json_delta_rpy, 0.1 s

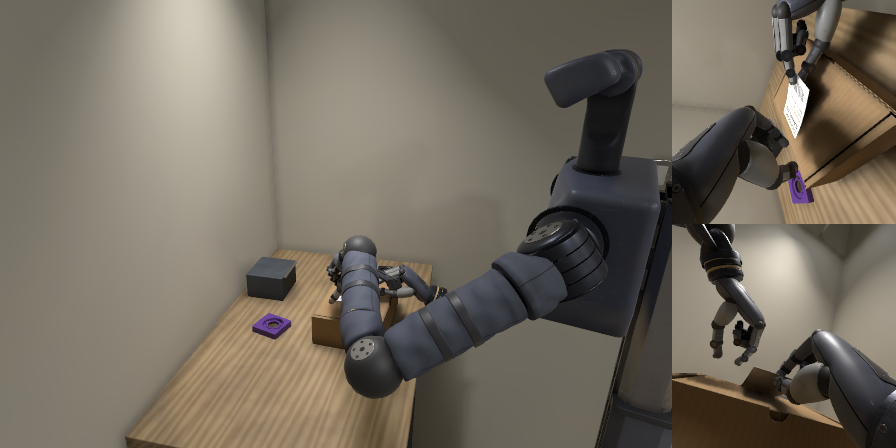R 498 -41 965, 89 37 -28, 33 -8 94, 0, tips 15 41 124, 17 52 125, 7 45 64, -10 43 57, -22 41 52. L 558 60 977, 49 10 -87, -21 98 -1, 12, tips 15 -28 124, 16 -66 125, 6 -43 75, -10 -40 67, -21 -39 59. Base. Camera 31 1006 1618, 45 -81 -39, -87 -48 0

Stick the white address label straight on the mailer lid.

{"right": {"position": {"x": 0.3, "y": 0.4, "z": -0.7}}}
